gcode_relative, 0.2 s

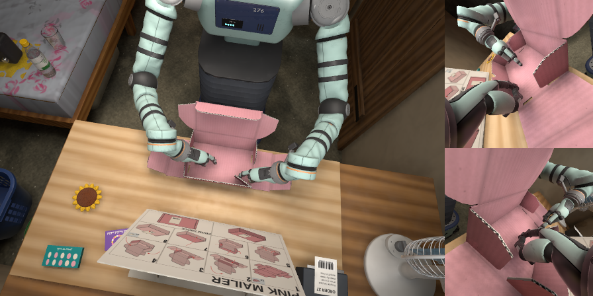R 535 -82 770, 0 -3 -100, 1 100 -3, 0, tips 28 66 79, 24 93 102, 4 34 54. L 568 113 783, 0 6 -100, -14 99 6, 0, tips 27 -66 79, 25 -95 101, 4 -33 53. Base. Camera 820 -4 1600, -39 -1 -92, -14 99 5

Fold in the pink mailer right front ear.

T2 G91 G1 X-10.2 Y23.9 Z3.7 A-0.5 B0.1 C-4.5 S0.0
